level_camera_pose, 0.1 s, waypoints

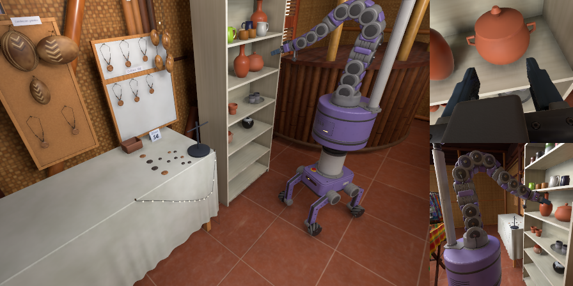R 415 328 1718, -64 40 65, 71 0 70, 63. Base. Camera 1521, -2 52 85, 100 4 0
R604582679436540565571500570063 B500500500

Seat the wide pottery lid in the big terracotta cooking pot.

R598589673433549556565500576050
